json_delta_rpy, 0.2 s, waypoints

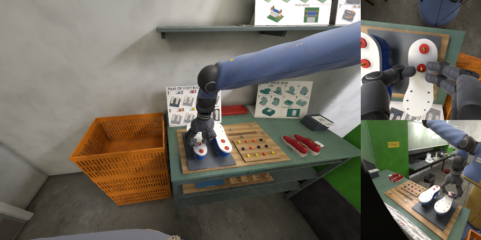R 564 89 133, 0 0 -100, -52 86 0, 20, tips 0 -22 158, 15 20 160, -15 20 160. Base. Camera 136 29 639, 72 29 -64, 37 -93 0

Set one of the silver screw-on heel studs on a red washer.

{"arm": {"position": {"x": -0.7, "y": 0.4, "z": 11.9}, "thumb": {"thumb_x": 0.0, "thumb_y": 0.1, "thumb_z": 0.2}, "index": {"index_x": 0.0, "index_y": 0.2, "index_z": 0.0}, "middle": {"middle_x": 0.0, "middle_y": 0.2, "middle_z": 0.0}}}
